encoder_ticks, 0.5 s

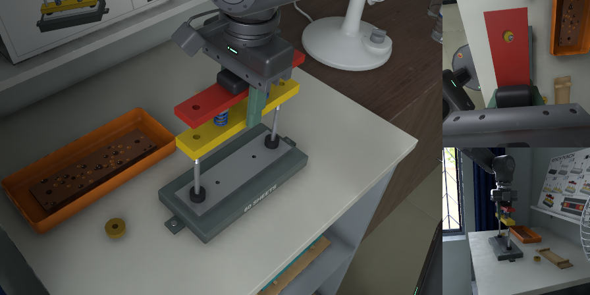R joints -17 23 93 0 64 122, 484 60 159, 0 0 -100, 97 -26 0, 36. Torso joints 427. Camera 273 478 576, 34 -59 -73, -85 -53 3
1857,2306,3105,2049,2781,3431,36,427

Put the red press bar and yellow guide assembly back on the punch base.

1856,2315,3116,2048,2760,3433,26,427
